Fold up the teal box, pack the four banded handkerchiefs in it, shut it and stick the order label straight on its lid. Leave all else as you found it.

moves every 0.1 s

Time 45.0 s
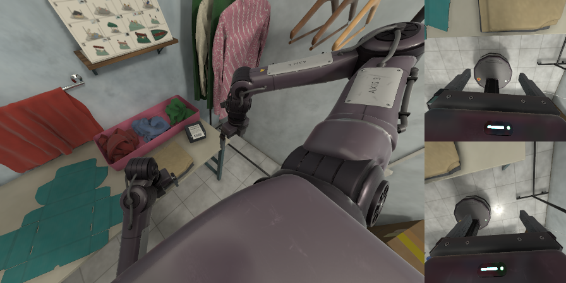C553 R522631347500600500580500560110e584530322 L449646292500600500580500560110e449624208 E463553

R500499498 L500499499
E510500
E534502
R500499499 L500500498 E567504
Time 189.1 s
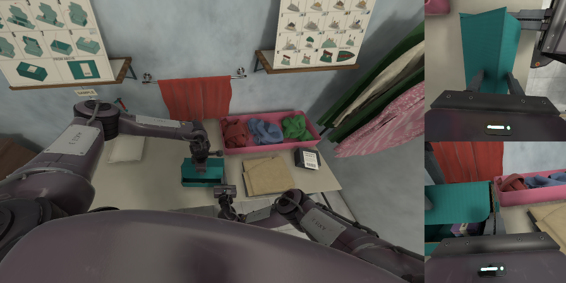C556 R514687323500526597600499500002e561612264 L485675325500600503498503400052e422569312 E510555

L499508503515500500492
L499507504514500500500
L499507504513500500500
L499506505513500500500
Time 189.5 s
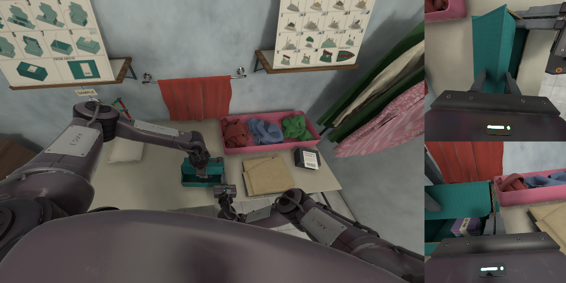C556 R514687323500526597600499500002e561611265 L485677328501596528498528404042e421570312 E510555

L499505505512499500500
L499503503507499501500
hold
L500501501500500500500
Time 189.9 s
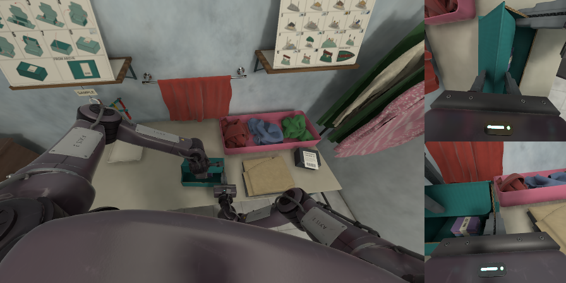C556 R514687323500526596600499500002e561611265 L485678329500592538499538408041e421572312 E510555

hold
hold
R500499498501499501512
hold
hold
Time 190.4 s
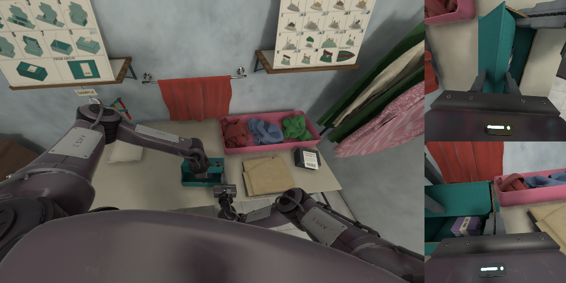C556 R514687323500526596600499501002e561611265 L485678329501592538499538408041e421571311 E510555

hold
R501499497500500500508
R501497491e504503495
R499496483e513512478
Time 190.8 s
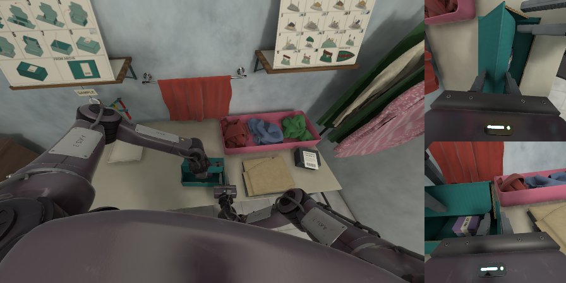C556 R514686322499526596600499501022e562612264 L485678329501592538499538408041e421571312 E510555

R500495480e519517464
R514494482500499495508e528511467 L500504498504500500500
R538493485498497484500e544499476 L500511494512500500500e508507500
R555494490496495478500e555491479 L500516491517500500500e514512500
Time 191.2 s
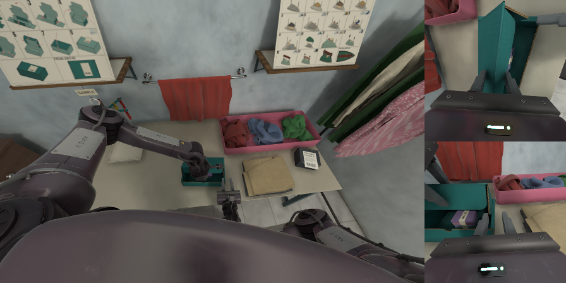C556 R521684314501528596599488503030e575616251 L485680328501589546499546411042e423573312 E510555

R561497496496495478500e554487476 L501518491519500500500e520514500
R561500499497496480500e547485473 L500518492519500500500
R560501501497496481500e540484472 L499518493519500499500
R560502502497496481500e535481480 L499514495513501499506
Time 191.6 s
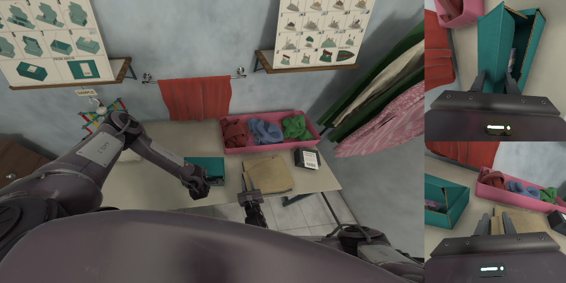C556 R547683313504534594590458511030e596609239 L485688325501572569499569428042e433579311 E510555

R560503502497496482500e530478491 L500506496498502501500
R559502503497497482500e526477497 L501501496483501501516
R559502503497497481500e522478499 L500501494473501501500
R559502502497496481500e520479498 L498502493468500501500
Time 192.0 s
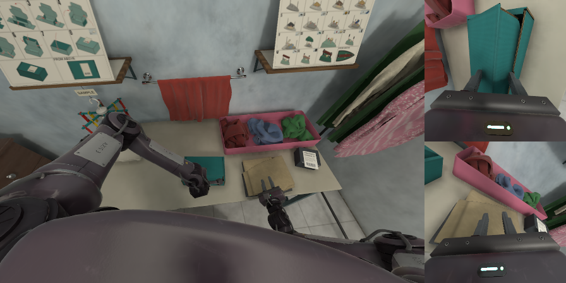C556 R574685315509536593574436518030e608599236 L485690323501584554497554416059e428579311 E510555

R560503502497496481500e517480498 L498503490466500501500e486492500
R561503502497497481500e514483498 L498505490467500501500e498494502
R560502502496497482500e511485498 L498506492470500501500e507499503
R560502502496497482500e509488499 L499507494474500501500e512503502
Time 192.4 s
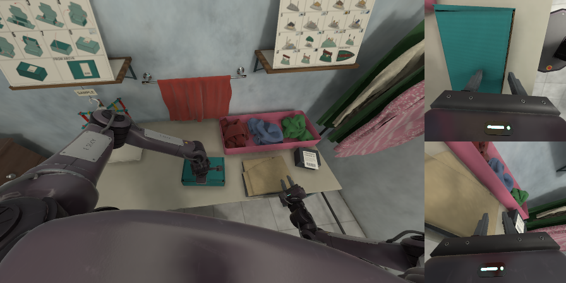C556 R600686316514538591552419526030e614592235 L485692320500600510496510401059e425576311 E510555

R560502502497497481500e505491500 L499508496478500500500e516505501
R559502502497497481500e502496501 L499507497484500500500
R559502502496497481500e500499503 L499504498491499500500
R557503506497497482500e495505506 L499502498495499500500
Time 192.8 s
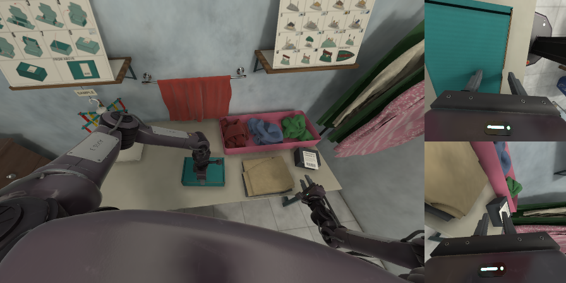C556 R624688316520538590529410531030e615589235 L485694319500599486497486401058e430578311 E510555

R551507515497497485500
R538510521498498490500 L495495503501501500488
R520509522499499495500 L487482513506501500500
R506507517 L478476526509500500500
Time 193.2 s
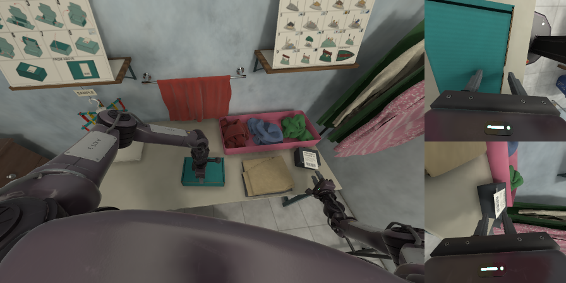C556 R644692325523537590509407536030e608597239 L482691321499599487496487401053e427576312 E510555

R499503507500501500500 L470483535509499500500
L469492536508500499500
L474495530507500500500
L483497518504500500500
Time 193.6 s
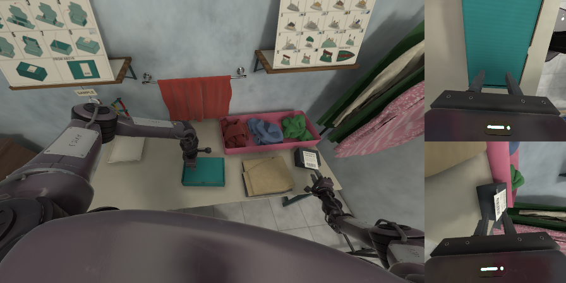C556 R645693327524537590509407536030e606600241 L471686336500600499497499400046e419570311 E510555

L492498508502500500500
hold
hold
hold
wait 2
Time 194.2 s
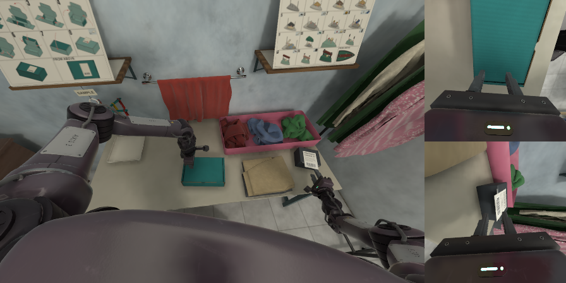C556 R645693327524537590510407536030e606600241 L469686338500600501497501400046e417570311 E510555

R498497500
R497496500 L498500499
R497497499
hold
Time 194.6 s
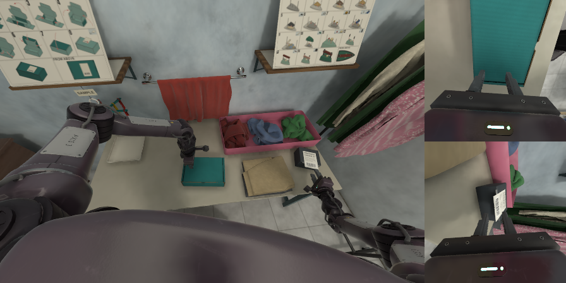C556 R645692327524537590510407536030e607599241 L469686338500600501497501400046e417570311 E510555

R498498499
hold
L499499499
R499498499e504499502 L499498499e502499502
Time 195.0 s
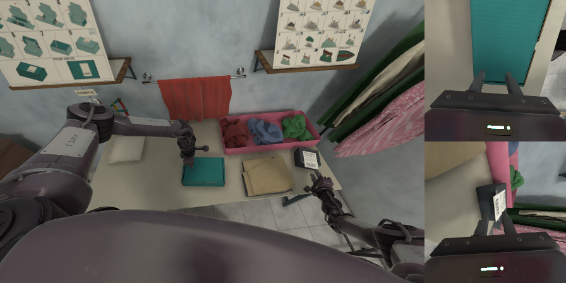C556 R645692327524537590510407536030e607599241 L469686338500600501497501400046e417570311 E510555

Re510497501 Le500501502
Re513497499 Le498505501
Re511499499 Le497507501
R499499499e508500499 L499500499e499506501
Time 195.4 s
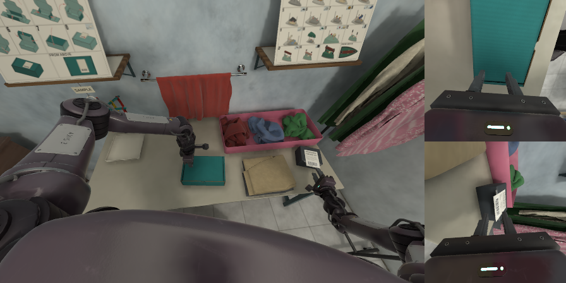C556 R644688327524537590510407536030e612593240 L469681338500600501497501400046e415566311 E510555

Re504501500 Le500504501
hold
hold
L498500499
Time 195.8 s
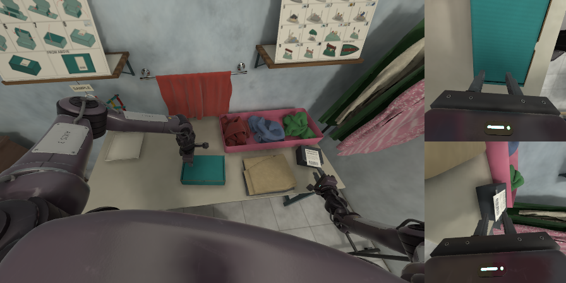C556 R645686327524537590510407536030e613591240 L469679338500600501497501400046e415565311 E510555

hold
hold
R503501515
R507503528
R505503526
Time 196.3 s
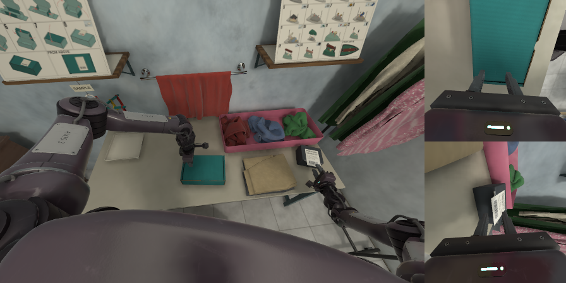C556 R646687332523537590510407536030e610594243 L469679338500600501497501400046e415565311 E510555

R503501516499500500500
R501500506
hold
R499498498
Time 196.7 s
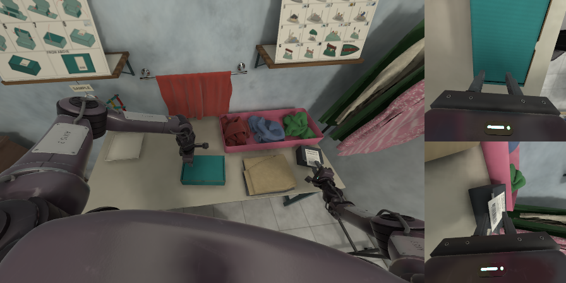C556 R648688337523538590510407537030e607597245 L469679338500600501497501400046e415565311 E510555

R499498499500500500470
hold
hold
hold
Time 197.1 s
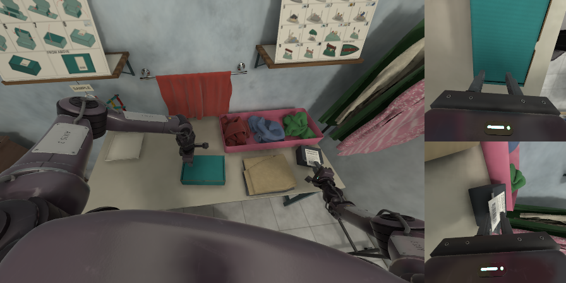C556 R648688337523538590510408537014e607597245 L469679338500600501497501400046e415565311 E510555

hold
hold
hold
hold
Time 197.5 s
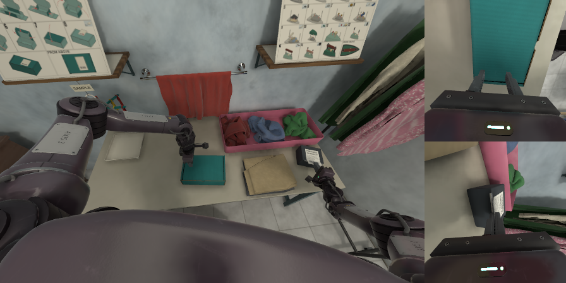C556 R648687338523537590509407536000e607597246 L469679338500600501497501400046e415565311 E510555

R498498498
R498495498
R499489499
R499484499
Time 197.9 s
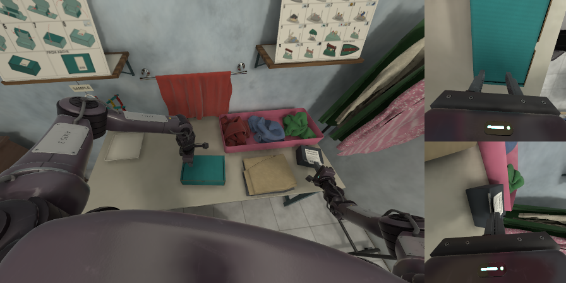C556 R647685338523538590510407537000e609593245 L469679338500600500497500400046e415565311 E510555

R499479500
R498475501
R492467500
R481462497500499500500e522464488
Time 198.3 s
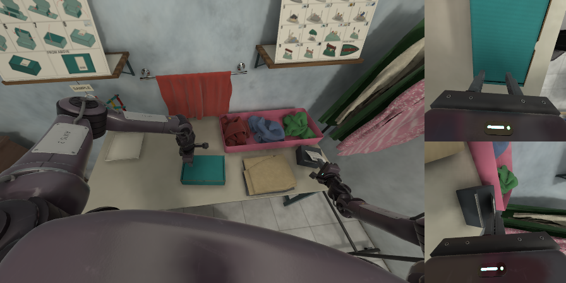C556 R647677338523538589510408537000e618582241 L469679338500600501497501400046e415565311 E510555

R464474495501498500500e513476492
R450491494501498500500e503493498
R444499495500498500500
R443500496500497500500
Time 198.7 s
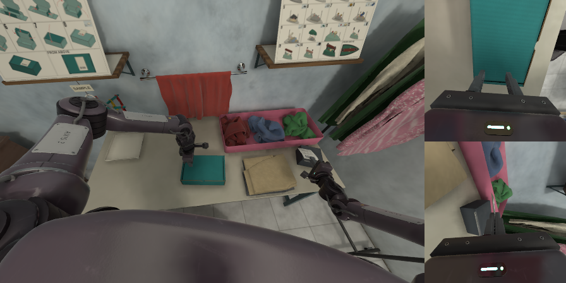C556 R628668336521538590509407537000e622575239 L469679338500600501497501400046e415565311 E510555

R444500496
R445500495500498500500
R445500495500497500500e493510511
R444499495501497500500e491511514
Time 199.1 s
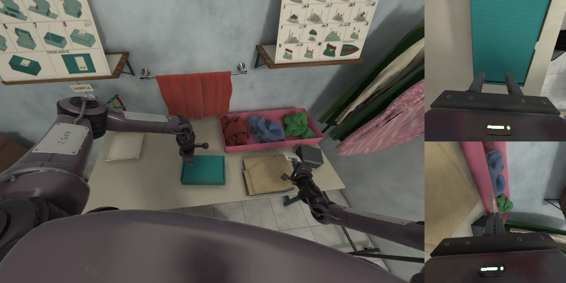C556 R604669334518538591507408537000e620579241 L469679338500600501497501400046e415565311 E510555

R445499495501497500500
R445500495500498500500
R445500495500498500500
R445500495500498500500e481520516
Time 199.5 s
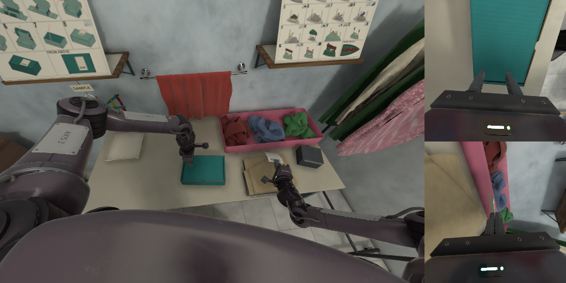C556 R580669333515538591506407537000e615586246 L469679338500600501497501400046e415565311 E510555

R445500494500497500500e479520518
R445499495e476521516
R445500495501498500500e473522515
R446500494501498500500e471522514
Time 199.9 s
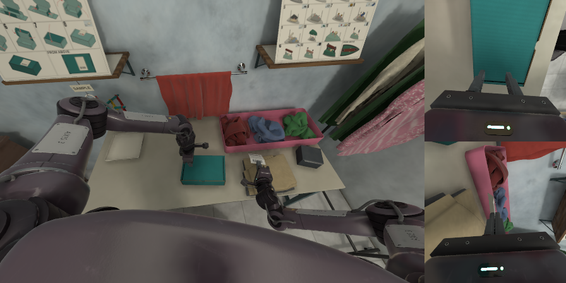C556 R559669331512538592505407538000e604596253 L469679338500600501497501400046e415565311 E510555

R446500494500497500500e469522512
R446500495
R445500495500498500500e465525502
R445500494500498500500e464525497
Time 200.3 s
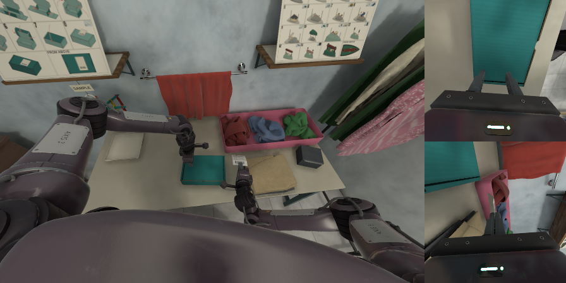C556 R532669329508538592503407538000e590606256 L469679338500600501497501400046e415565311 E510555

R446499494500498500500e462524493
R446499495501497500500
R447500494
R448500495500498500500
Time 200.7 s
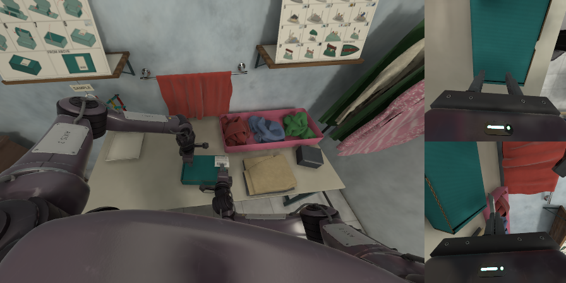C556 R508669327505537593502407537000e572615254 L469679338500600501497501400046e416565311 E510555

R455500495500498500500
R465499496500498500500
R477499496e481500503
R486499497
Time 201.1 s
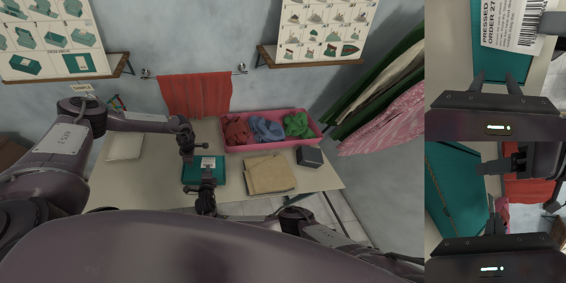C556 R492670326503538593501407538000e559617254 L469679338500600501497501400046e416565311 E510555

R493499499500499500500
hold
hold
hold
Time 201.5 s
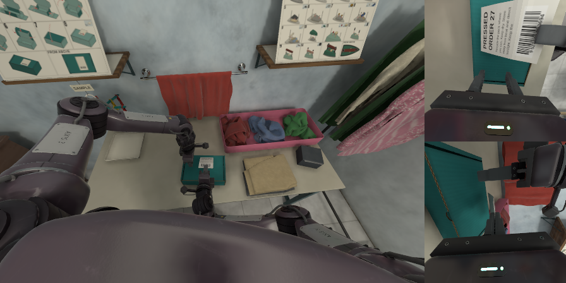C556 R490670326503538593501407538000e557617254 L469680338500600500497500400046e416566311 E510555

hold
hold
R503501498
hold
hold
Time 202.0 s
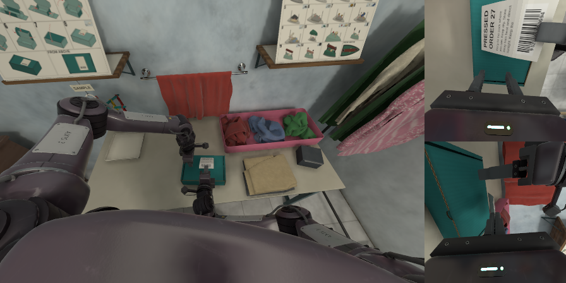C556 R491670326503538593501407538000e558617254 L469680338500600501497501400046e416565311 E510555

hold
R502506501
R502512502
R502512501
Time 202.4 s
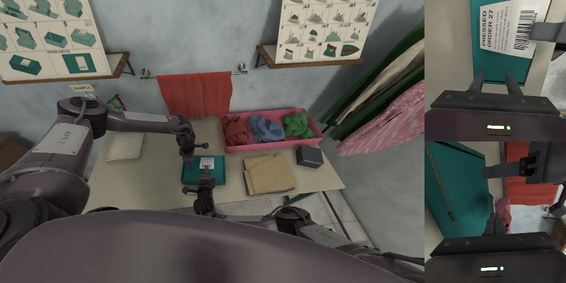C556 R491674327503538593500407538000e557618254 L469680338500600501497501400046e416565311 E510555

R501511498 L503500499
R501515493 L515502499
R500519490 L529505499501500500500
R501519490 L535506499
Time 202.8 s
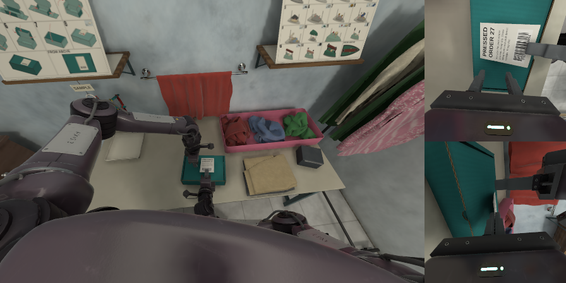C556 R491681324503538593501407538000e555619251 L477681338500600501497501400046e421567312 E510555

R501516492 L535507498501500500500
R501513494 L535506499
R500510497 L532507499502499500500
R500505498 L520510499
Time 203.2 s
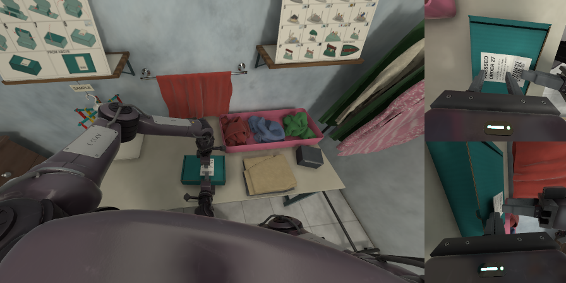C556 R491686323503537593501407537000e551620248 L491685338500600503497503400046e433572314 E510555

L507514499
L500513499e508505499
R500499499500500500512 L499509499
R500499499
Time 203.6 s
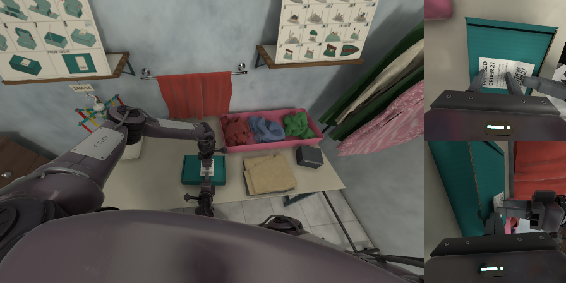C556 R491687323503538592501408538000e551620248 L492689338500600503498503400047e437575314 E510555

L500503499
hold
hold
hold
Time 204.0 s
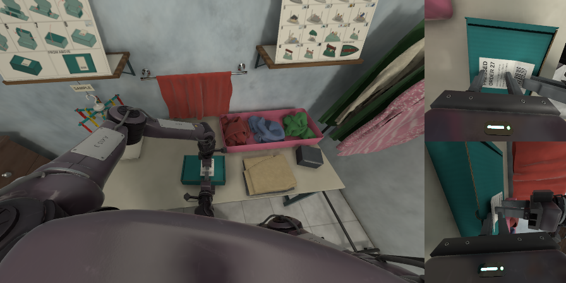C556 R491686323503537593501407537011e551620248 L492689339500600503498503400047e437575314 E510555

R500500495500500500519
R501497483
R503498466 L500502499
R509495459 L499498500500500500500
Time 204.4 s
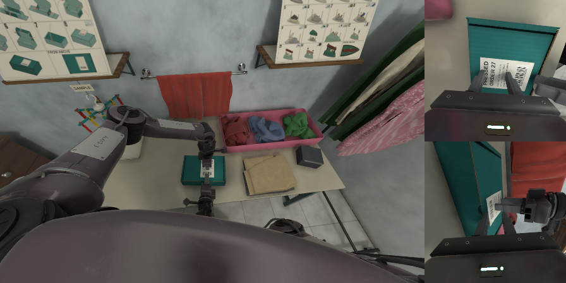C556 R491684318503536593501407536029e552621246 L492689338500600503497503400047e437575314 E510555

R517490465e526505482 L499494497
R522487470498500500500e530504476 L501495490
R524485474e530502475 L501500484
R527484478e530500475 L500504487
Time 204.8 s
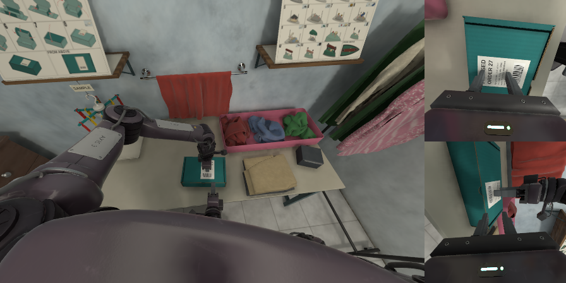C556 R501678303502538592501408538030e564622236 L491689334500600503497503400046e435574314 E510555

R529485483e532497476 L499506495
R531485488e533494476 L500504499
R532486491e532493477
R528488494e527492480 L500498499
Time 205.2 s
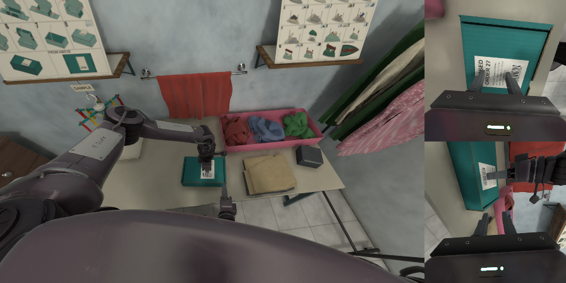C556 R514672299502538592501408538030e578620226 L491689334500600503497503400046e435575314 E510555

R522490496e520493483 L499494497
R515492496e513494487 L499496490
R510495496e509495491 L499500484
R505497497 L500504487
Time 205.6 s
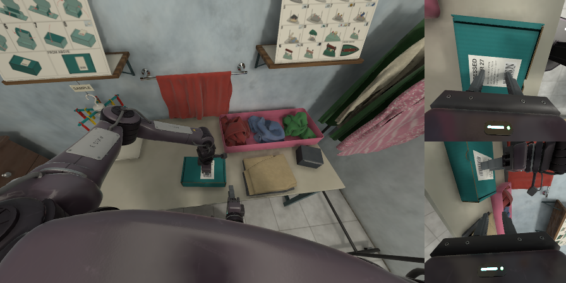C556 R520669297502538592501408538030e585617219 L491689329500600503497503400046e433575313 E510555

L500506495
L500505499
hold
hold
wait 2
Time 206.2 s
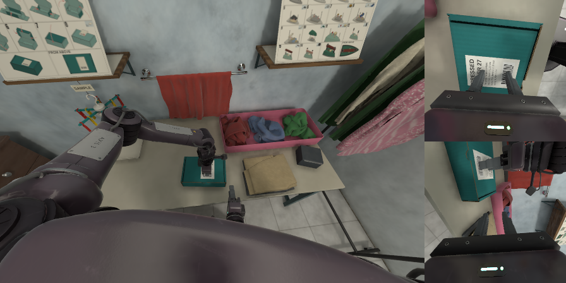C556 R520669297502538593501407538030e585617220 L491690329500600503497503400046e433576314 E510555

R499500501
hold
hold
hold
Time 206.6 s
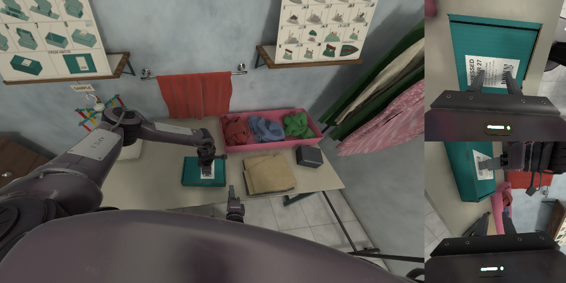C556 R520669298502538593501407538030e585617220 L491690329500600503497503400046e433576314 E510555

L492485498
L482468496
L469466495
L456476492e458479493
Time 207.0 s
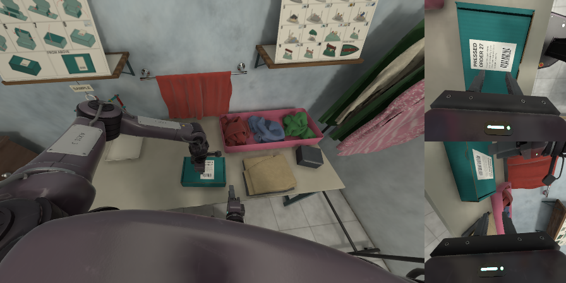C556 R520669297502538592501407538030e585617219 L481678327500600503498503400046e423569313 E510555

L451481492
L451482492
L452482492
L454483492
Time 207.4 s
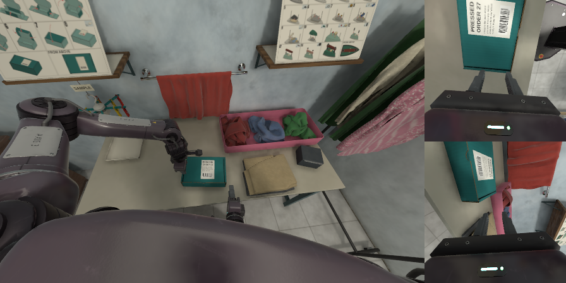C556 R520669297502538592501407538030e585617219 L460671324501600503498503400046e403561306 E510555

L461485493
L469488494e476487482
L477491496
L485494498
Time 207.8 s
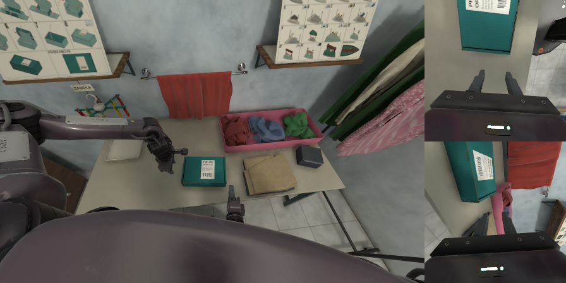C556 R520669298502538593501407538030e585617220 L447666323501600503498503400046e391556297 E510555

L493497498
hold
L500499499
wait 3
L502499499
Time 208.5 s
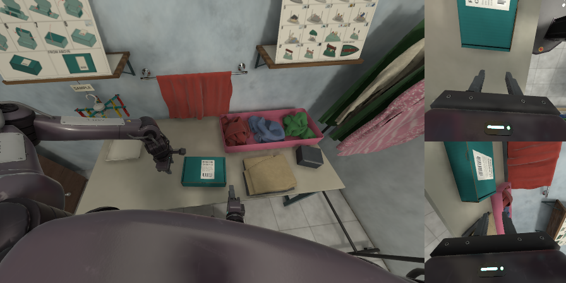C556 R520669297502538592501407538030e585617220 L446666323500600503498503400046e389555295 E510555

hold
hold
hold
hold
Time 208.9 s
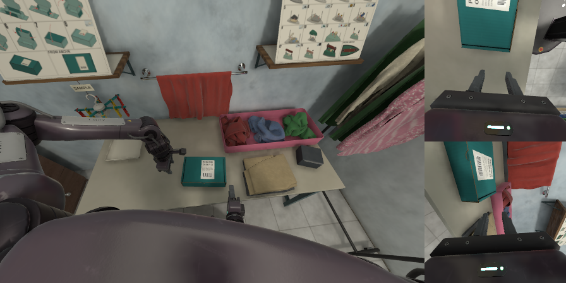C556 R520669297502538592501407538030e585617220 L446666323500600503498503400046e389556295 E510555

hold
hold
hold
hold
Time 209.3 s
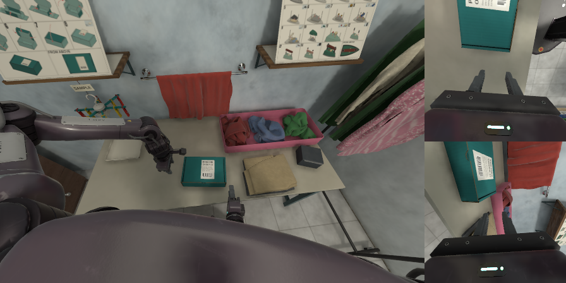C556 R520669297502538592501407538030e585617220 L446666323500600503498503400046e389556295 E510555

done
